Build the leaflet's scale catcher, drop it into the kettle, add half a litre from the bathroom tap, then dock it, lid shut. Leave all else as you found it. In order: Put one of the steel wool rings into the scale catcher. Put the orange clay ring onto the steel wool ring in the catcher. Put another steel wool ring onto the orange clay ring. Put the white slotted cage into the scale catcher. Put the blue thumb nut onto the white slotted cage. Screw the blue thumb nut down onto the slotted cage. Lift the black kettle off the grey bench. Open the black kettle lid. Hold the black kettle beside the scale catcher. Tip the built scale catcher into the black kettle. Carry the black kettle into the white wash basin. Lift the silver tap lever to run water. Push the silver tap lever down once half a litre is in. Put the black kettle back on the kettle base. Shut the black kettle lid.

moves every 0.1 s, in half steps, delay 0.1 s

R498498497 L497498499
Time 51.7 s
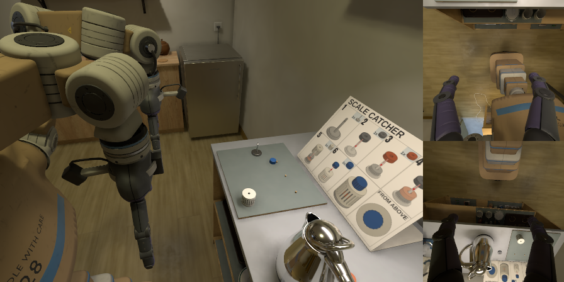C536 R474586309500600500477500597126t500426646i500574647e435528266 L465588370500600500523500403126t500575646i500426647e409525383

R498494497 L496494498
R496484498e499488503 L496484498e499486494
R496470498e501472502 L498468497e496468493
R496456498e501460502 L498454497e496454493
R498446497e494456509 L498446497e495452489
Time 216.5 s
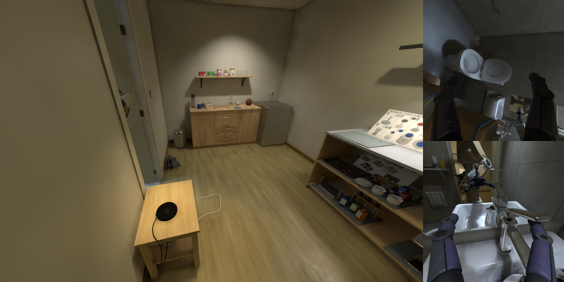C525 R007594528401514501502501600126t500426646i500574647e115568563 L258616484440537429476407471126t500575646i500426647e333549523

R554470512i500501499e532488534
R540458508
R507452500
R476458496
R461472493
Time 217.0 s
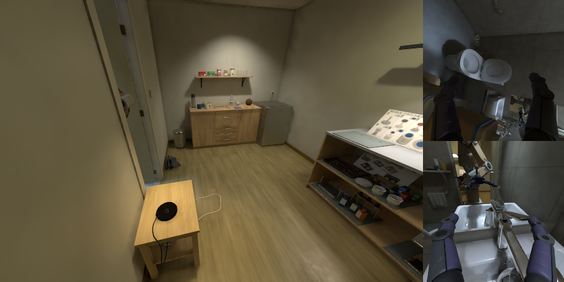C525 R013585529401514501502501600126t500426646i500574646e117565568 L259617484440537429476407471126t500575646i500426647e333549523

R450496491
R449516489
R468516494
R489506497i500499501
hold
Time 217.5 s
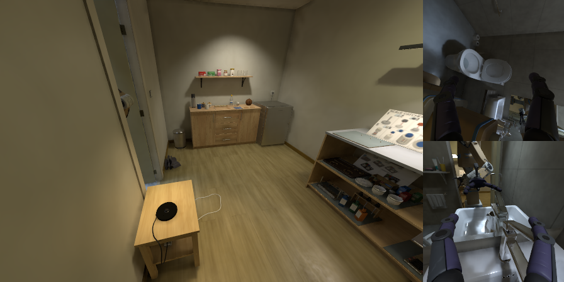C525 R003585527401513502502500600126t500426646i500575646e111565565 L258617484440537429476407471126t500575646i500426647e333549523

hold
hold
hold
hold
hold
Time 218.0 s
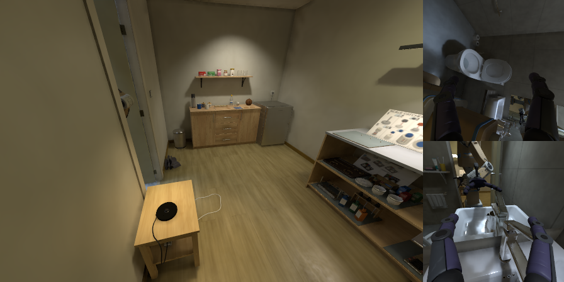C525 R003585527401514502502500600126t500426646i500574647e111565565 L258617484440537429476407471126t500575646i500426647e333549523

hold
hold
hold
hold
hold
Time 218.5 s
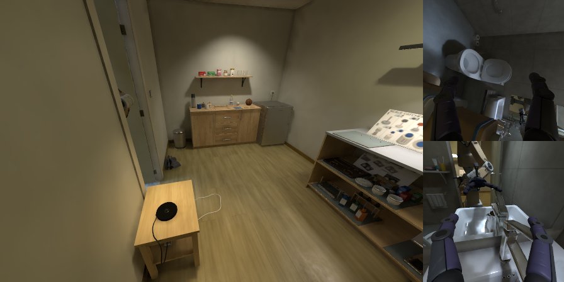C525 R003585527401514502502500600126t500426646i500574647e111565565 L258617484440537429476407471126t500575646i500426647e333549523

hold
hold
hold
hold
hold
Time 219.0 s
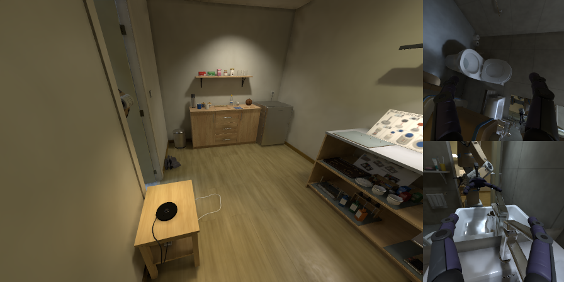C525 R003585527401514502502500600126t500426646i500574647e111565565 L258617484440537429476407471126t500575646i500426647e333549523

hold
hold
hold
hold
hold
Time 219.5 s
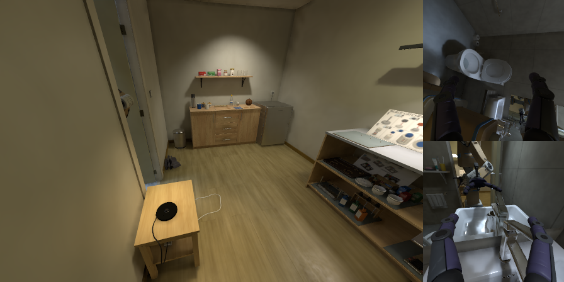C525 R003585527401514502502500600126t500426646i500574647e111565565 L258617484440537429476407471126t500575646i500426647e333549523

hold
hold
hold
hold
R503502501
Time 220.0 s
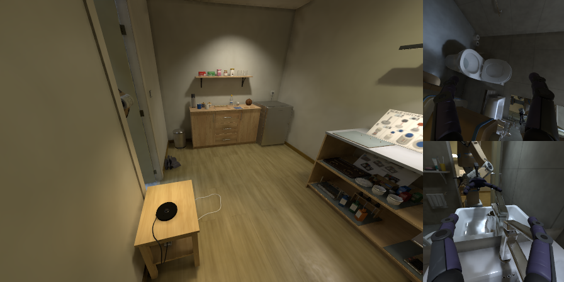C525 R003585527401514502502500600126t500426646i500574647e111565565 L258617484440537429476407471126t500575646i500426647e333549523

R514518503
R526538505
R529548506
R526550505500500500500e517510494
R521546504i500501499
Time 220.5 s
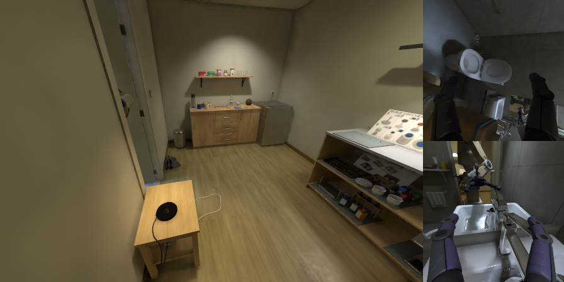C525 R008593528401514501501500600126t500426646i500573647e115567563 L259617484440537429476407471126t500575646i500426647e333549523

R514538503
R507524503
R507508503i500502499
R527498507
R554490512i500503499
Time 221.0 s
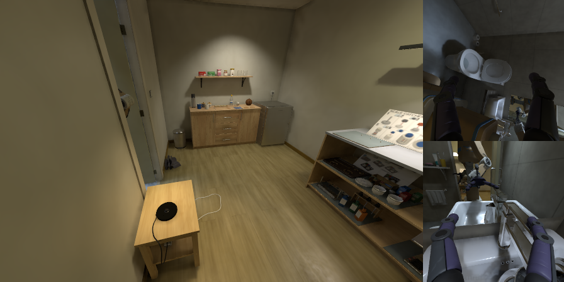C525 R011599529401513501501499600126t500426646i500573647e118569563 L259617484440537429476407471126t500575646i500426647e333549523

R581490519
R600496522
R609506525i500500501e581486530
R599518529500500500500i500499500
R573546535500498493500
